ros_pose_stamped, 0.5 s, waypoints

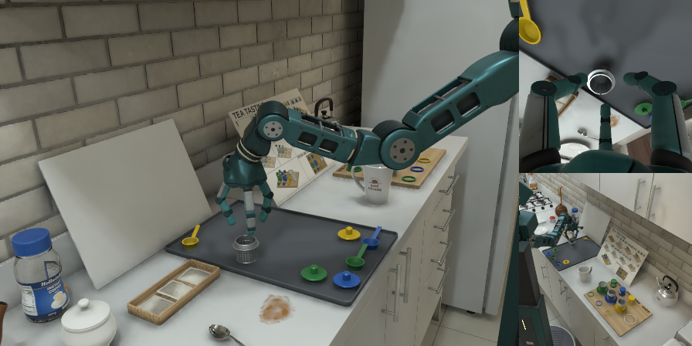R 660 -156 91, -1 1 -100, -78 62 1, 63, tips 0 -39 153, 34 20 153, -35 20 153. Base. Camera 899 746 539, -27 -90 -34, -95 30 -5
pose: {position: {x: 0.6600, y: -0.1561, z: 0.0909}, orientation: {x: 0.433, y: -0.901, z: -0.005, w: 0.003}}
gripper: {position: 0.0625}
thumb: {thumb_x: 0.0000, thumb_y: -0.0393, thumb_z: 0.1527}
index: {index_x: 0.0343, index_y: 0.0198, index_z: 0.1529}
middle: {middle_x: -0.0345, middle_y: 0.0199, middle_z: 0.1531}
base: {forward: 0.0000, left: 0.0000, turn_left: 0.000}

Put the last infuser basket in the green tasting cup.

pose: {position: {x: 0.6709, y: -0.1475, z: 0.0865}, orientation: {x: 0.436, y: -0.900, z: -0.004, w: -0.002}}
gripper: {position: 0.0624}
thumb: {thumb_x: 0.0000, thumb_y: -0.0384, thumb_z: 0.1527}
index: {index_x: 0.0338, index_y: 0.0194, index_z: 0.1529}
middle: {middle_x: -0.0339, middle_y: 0.0194, middle_z: 0.1530}
base: {forward: 0.0003, left: 0.0000, turn_left: 0.000}
